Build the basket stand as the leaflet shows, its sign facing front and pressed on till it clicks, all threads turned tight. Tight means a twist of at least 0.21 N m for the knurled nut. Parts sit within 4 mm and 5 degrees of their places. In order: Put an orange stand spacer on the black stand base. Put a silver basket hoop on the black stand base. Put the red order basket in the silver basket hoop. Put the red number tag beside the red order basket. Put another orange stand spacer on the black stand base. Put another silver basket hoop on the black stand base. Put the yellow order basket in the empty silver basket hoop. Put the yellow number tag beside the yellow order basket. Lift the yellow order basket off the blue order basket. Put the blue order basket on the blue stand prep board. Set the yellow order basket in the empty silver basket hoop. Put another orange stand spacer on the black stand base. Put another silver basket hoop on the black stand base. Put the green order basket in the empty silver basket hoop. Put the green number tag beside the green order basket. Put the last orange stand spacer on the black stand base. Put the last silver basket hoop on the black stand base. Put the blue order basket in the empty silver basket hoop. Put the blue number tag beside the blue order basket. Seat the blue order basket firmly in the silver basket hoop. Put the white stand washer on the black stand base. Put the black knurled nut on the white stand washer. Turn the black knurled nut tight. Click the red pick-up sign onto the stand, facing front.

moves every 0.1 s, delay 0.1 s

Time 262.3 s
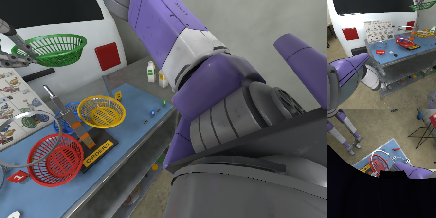C544 R417526318515578561469562428000t515539624i524550625m508552624r490543556e480497330 L415581169533587537575500433015t515468625i524439625m507438625r490460566e480522102 E431544

R478489456e474489471
R479491457t506531484m497488493e474490469
R481498460500501499500
R483506463500503499500
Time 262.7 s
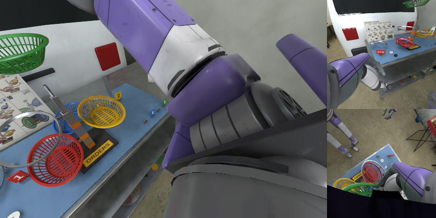C544 R407521299514578561470562428000t515539624i524550625m509552624r490543556e469492317 L415581169533587537575500433015t515468625i524439625m507438625r490460566e480522102 E431544

R485516467499505498500
R488525471499507498500
R491534476500509497500
R493542479500510497500e487515492
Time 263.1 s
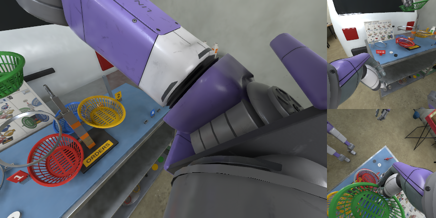C544 R401530285522578559465563430000t515539624i524550625m509552624r490543556e460494307 L415581170533587537575500433015t515468625i524439625m507438625r490460566e480522102 E431544

R495544484500509497500e490516496
R497538489500507498500e492516499
R498523494e495510500
R500507498t507531484i497489495m496487493
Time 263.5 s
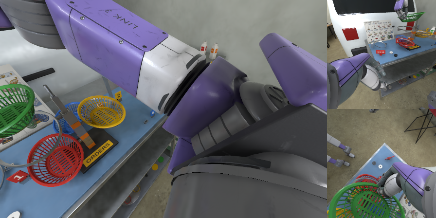C544 R400547279533576556460565435000t515539624i524550625m509552624r490543556e455501304 L415581169533587537575500433015t515468625i524439625m507438625r490460566e480522102 E431544

R500501500
hold
R500500501499500500500
R500503501497501502500
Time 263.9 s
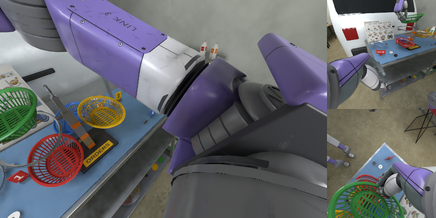C544 R399548279532577555460564435000t516539624i525550625m509552624r490543556e454502305 L415581169533587537575500433015t515468625i524439625m507438625r490460566e479522102 E431544

R501508502495501506500
R501514504492502509500
R502518505489503512500
R502519505488503513500
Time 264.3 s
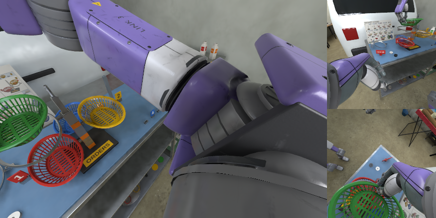C544 R399553279526584547452553430000t516539624i526550625m509552624r490543556e457504312 L415581170533587537575500433015t515468625i524439625m507438625r490460566e479522102 E431544

R502518505488502513500
R502515504487502511500
R502513503485501510500e523515526
R502510503484500509500e522516523
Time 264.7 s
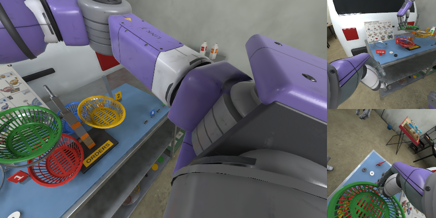C544 R400561280510595529442529424000t516539624i526550625m509552624r490543556e467512325 L415581169533587537575500433015t515468625i524439625m507438625r490460566e479522102 E431544

R502508504485500508500
R502507504488501506500
R501505503491501504500t506530485m496484491
R500503501495500502500
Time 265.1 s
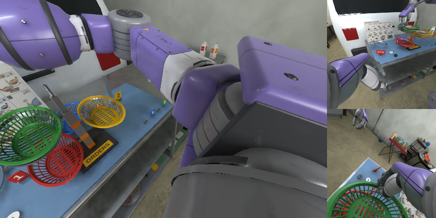C544 R400564281499600509439507421000t517541623i526552626m509554626r490543556e476519334 L415581169533587537575500433015t515468625i524439625m507438625r490460566e480522102 E431544

hold
Rt508528485m500485492
hold
Rt506522490i495489496m500489495
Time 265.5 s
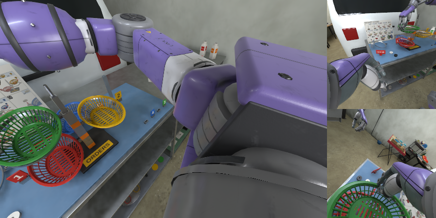C544 R400564281498600507439504421000t516541623i526552626m507555626r490543556e477520335 L415581169533587537575500433015t515468625i524439625m507438625r490460566e480522102 E431544

R500500501t501507498i498496499m497496498
Rt498499500i500500499m496500499
Rt499498500i501500499m498501499
Rt500498499i500501499m499501499
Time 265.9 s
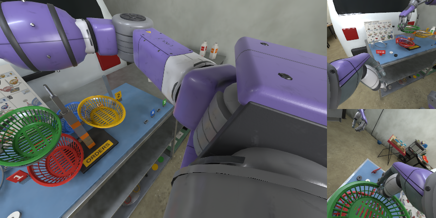C544 R400564281498600507439504421000t515540623i526554626m505556626r490543556e477520335 L415581169533587537575500433015t515468625i524439625m507438625r490460566e480522102 E431544

Rt500498500i500502500m499502500
Rt500494501i501506500m499505500r500499502
Rt500487501i499513499m500511499r500499505
Rt500488501i499513500m501510499r500499505
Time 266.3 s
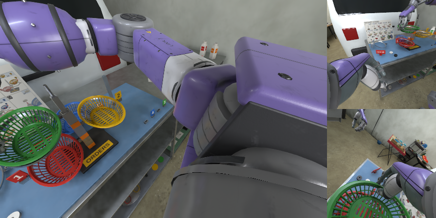C544 R400564281498600507439504421008t515536624i527558626m504560626r490543556e477520335 L415581169533587537575500433015t515468625i524439625m507438625r490460566e480522102 E431544

Ri498509500m502507500r500499505
Ri498503500m502502500r500499505
Rr500499504
Rr500499504
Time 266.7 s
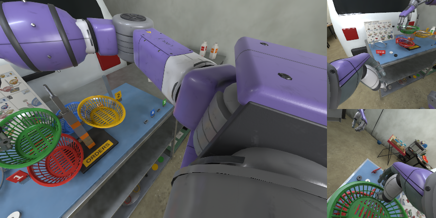C544 R400564281498600507439504421028t515525624i524568625m506569625r490541563e477520335 L415581169533587537575500433015t515468625i524439625m507438625r490460566e480522102 E431544

Rr500499502
hold
hold
R501493499i500501500
R502485499
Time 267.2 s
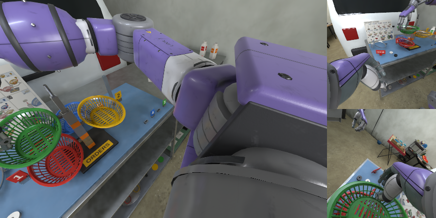C544 R400564281498600507439504421028t515525624i524568625m506568625r490540566e477520335 L415581169533587537575500433015t515468625i524439625m507438625r490460566e480522102 E431544

R505478502501502501500
R511475507501504501500
R521477516503507502500
R530482524505511503500e536488516
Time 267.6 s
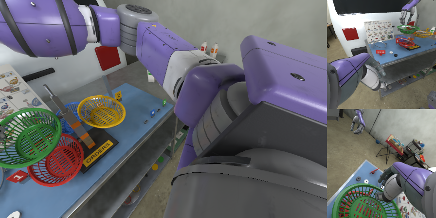C544 R404554283497600508436504423029t515525624i524569625m506568625r490540566e480517336 L415581169533587537575500433015t515468625i524439625m507438625r490460566e480522102 E431544

R536485529506514503500e543490517
R539487531506515503500e547494516
R538491531506514503500e546499513
R537495532505515503500e546503510
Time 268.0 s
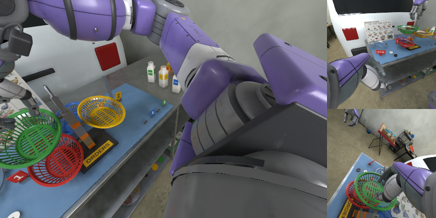C544 R419548296494598518421507439029t515525624i524569625m506568625r490540566e497513343 L415581169533587537575500433015t515468625i524439625m507438625r490460566e479522102 E431544

R536499532503515502500
R536503534502515502500
R534507534501515502500
R533512535500515501500
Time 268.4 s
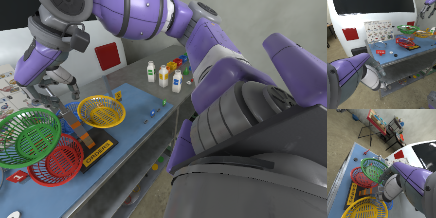C544 R435548311494597524409505459029t515525624i524569625m506568625r490540566e519517347 L415581169533587537575500433015t515468625i524439625m507438625r490460566e480522102 E431544

R532517536498515501500
R531520535497515502500
R531522536497515502500
R531524536497515502500
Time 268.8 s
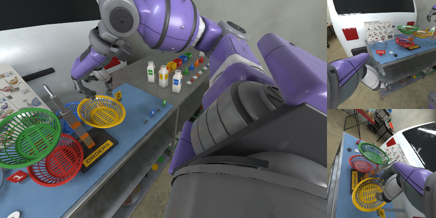C544 R450556326497598521402501480029t515525624i524569625m506568625r490540566e540526345 L415581169533587537575500433015t515468625i524439625m507438625r490460566e480522102 E431544

R530524536497515502500
R530523536496515502500e537517480 Le499500500
R530523536496516502500e533516479
R530523535497515502500e531513478
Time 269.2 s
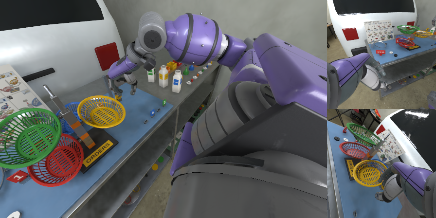C544 R463566342498599516400497504029t515525624i524569625m506568625r490540566e559534337 L415581169533587537575500433015t515468625i524439625m507438625r490460566e480522102 E431544

R531524536497515501500e527510479
R530523535496515502500e523508480
R531524535496515502500e520508481
R531524536497515502500e516508483
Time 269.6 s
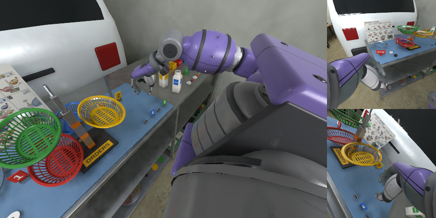C544 R477577357498599511404495527029t515525624i524569625m506568625r490540566e571539327 L415581169533587537575500433015t515468625i524439625m507438625r490460566e480522102 E431544

R531523536497515502500e512508486
R530523536497515502500e509506489
R531524536496516502500e507506491
R529524534497515502500e504505494
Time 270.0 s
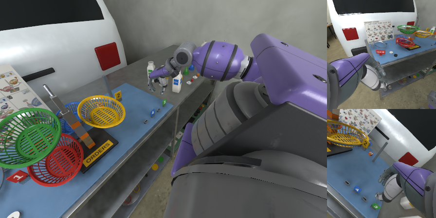C544 R490587372497600506412494548029t515525624i524569625m506568625r490540566e576542321 L415581169533587537575500433015t515468625i524439625m507438625r490460566e480522102 E431544

R521527524498511501500e501506497
R511527513499506500500
R503517505
hold
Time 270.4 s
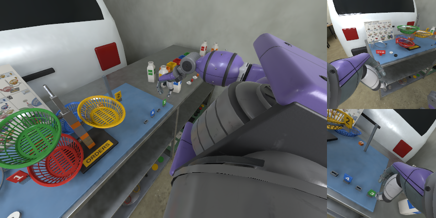C544 R498598381496600503420495560029t515525624i524569625m506568625r490540566e577544320 L415581169533587537575500433015t515468625i524439625m507438625r490460566e480522102 E431544

hold
hold
hold
R500504500t500502500i500498500m500497500
R499509500t500505500i500496500m500495500
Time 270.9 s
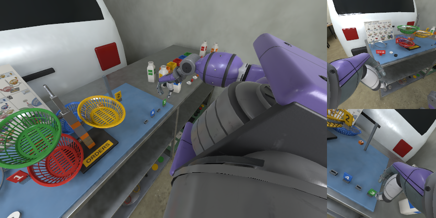C544 R498599381496600503420495560029t515525624i524569625m506568625r490540566e577544320 L415581169533587537575500433015t515468625i524439625m507438625r490460566e480522102 E431544

R499515500m500496500
R499519500t499500500i500501500m500499500
R499518500t500505499i499498500m500497499r500500499
R499515500t500501500i500498500m500499500r500500501e498504501
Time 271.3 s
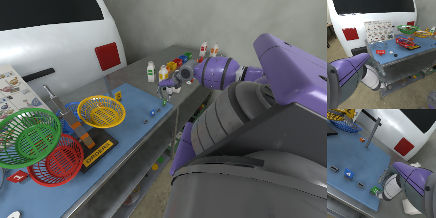C544 R497605381496600503420495560021t515529624i524566625m506564625r490540566e576545321 L415581169533587537575500433015t515468625i524439625m507438625r490460566e480522102 E431544

R500510500t501504499i500498500m500498499r500500499e499504500
R500506500t501509498i500496499m500496499r500500498e499503500
R500503500t500499500i500499500m500501500r500500501
Rm500502501r500500501
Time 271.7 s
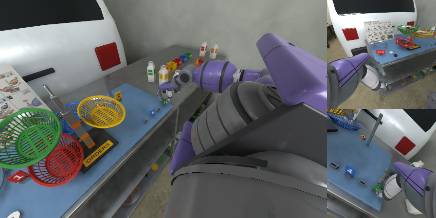C544 R497610381496600503420495560012t516535623i524563625m506561624r490540565e575546321 L415581169533587537575500433015t515468625i524439625m507438625r490460566e480522102 E431544

Rt499494502
hold
Rt500501500i500498500m500497500
Rt500506500i500496500m500495500
Ri500496500m500495500
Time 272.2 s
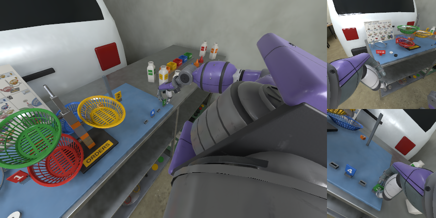C544 R497610381496600503420495560017t515531624i524563625m506562625r490540566e575546321 L415581169533587537575500433015t515468625i524439625m507438625r490460566e480522102 E431544

Ri500496500m500495500
Rt500505500i500496500m500495500
Rt500505500i500496500m500495500
Ri500495500m500495500
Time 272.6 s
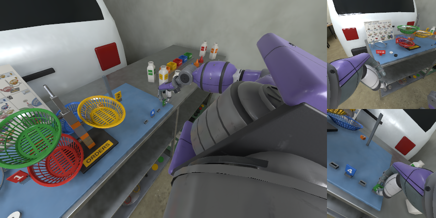C544 R497610381496600503420495560005t515537625i524558625m506556625r490540566e575546321 L415581169533587537575500433015t515468625i524439625m507438625r490460566e480522102 E431544

Rt500503500i500495500m500495500
Rt500500499m500500499
Rt501510497i499497499m499496498r500500499
Rt502519493i498495497m499493496r500500497
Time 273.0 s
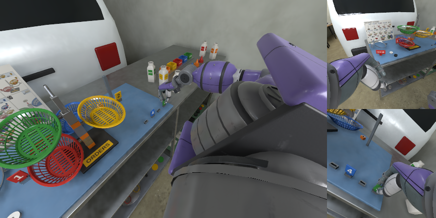C544 R497610381496600503420495560001t515537625i524554626m507553626r490540566e575546321 L415581169533587537575500433015t515468625i524439625m507438625r490460566e480522102 E431544

Rt503525490i498493496m499489494
Rt503522491i498491496r500500497
R499496500t502521491i498490496r500500497
R499490500
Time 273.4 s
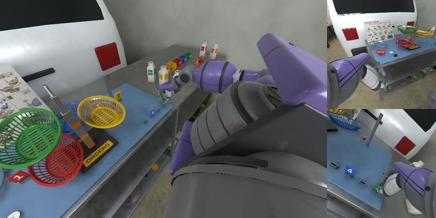C544 R497610381496600503420495560000t515541624i524555625m507554625r490540563e575546321 L415581169533587537575500433015t515468625i524439625m507438625r490460566e480522102 E431544

R500483500r500500497
R500479500
R500482500r500501497
R500487500
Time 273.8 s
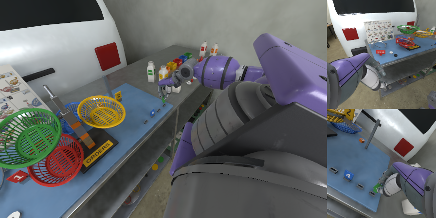C544 R497602381496600503420495560000t515541624i524555625m507554625r490540559e576544321 L415581169533587537575500433015t515468625i524439625m507438625r490460566e480522102 E431544

hold
R500498501r500501498
hold
R500500500
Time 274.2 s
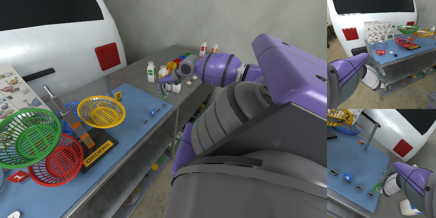C544 R497600381496600503420495560000t515541624i524555625m507554625r490542557e577544320 L415581169533587537575500433015t515468625i524439625m507438625r490460566e480522102 E431544

R499500499
R491494498e497502503
R480488495499501501500e492502508
R468480492497501501500
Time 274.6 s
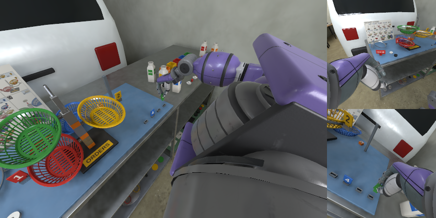C544 R494598381496600503420495560000t515541624i524555625m507554625r490542556e576544321 L415581169533587537575500433015t515468625i524439625m507438625r490460566e480522102 E431544

R459475490496500500500
R455473489496500500500
R456473488496501501500
R455471488496501501500e470489523
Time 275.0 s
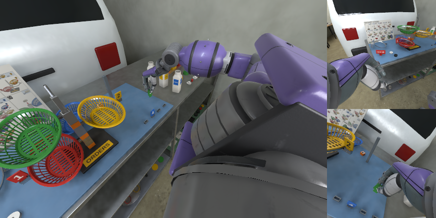C544 R477587376495600497421497561000t515541624i524555625m507554625r490542556e568540330 L415581169533587537575500433015t515468625i524439625m507438625r490460566e480522102 E431544

R455472489496501501500e467489522
R456473489496501501500e467486520
R455472488497500501500
R458474486498500500500
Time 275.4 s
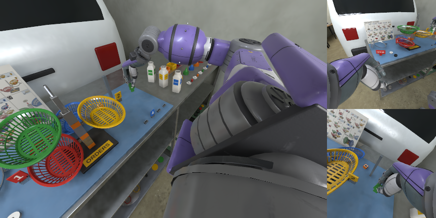C544 R457575371493599491422500562000t515541624i524555625m507554625r490542556e554534339 L415581169533587537575500433015t515468625i524439625m507438625r490460566e480522102 E431544

R458474483498501501500
R459475479
R461477476501500502500
R462478473503499502500
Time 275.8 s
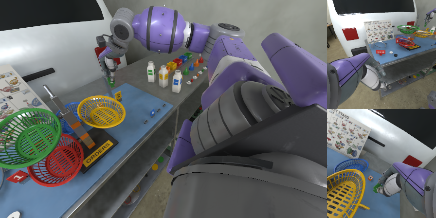C544 R439564363492599489422501563000t515541624i524555625m507554625r490542556e538527345 L415581169533587537575500433015t515468625i524439625m507438625r490460566e480522102 E431544

R463479469504499502500e467482503
R466481466505499502500e468481501
R466481463505499502500e465481499
R468483461506499501500e464482497
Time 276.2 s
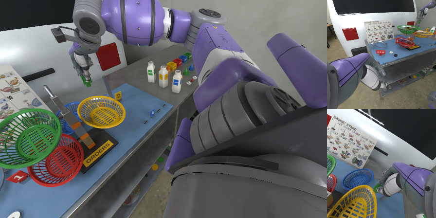C544 R423555350490599496422495562000t515541624i524555625m507554625r490542556e523519347 L415581170533587537575500433015t515468625i524439625m507438625r490460566e480522102 E431544

R467482459507498502500e461481494
R468484459506498502500e460481491
R470486458505499501500e459481488
R474490457504499500500e461483486
